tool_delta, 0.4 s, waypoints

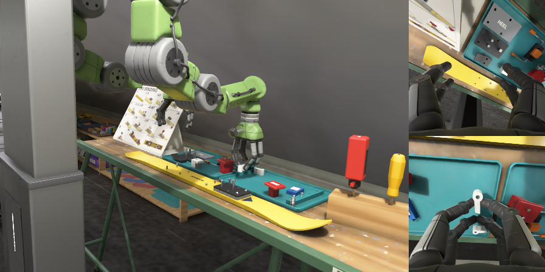R 157 335 1169, 0 100 0, -72 0 70, 5, tips 19 -9 147, 18 11 147, -18 5 145, -18 -6 146. L -105 239 1378, 0 100 0, 94 0 -33, 94, tips 18 55 147, 18 -55 147, -18 -55 147, -18 55 147. Base. Camera 1249, 1 20 98, 100 -4 0

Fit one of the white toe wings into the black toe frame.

R570496484500501420495t500512495i500482492m500487493r500514493 L500500500500500500501t500500500i500499500m500499500r500500500 B500500500
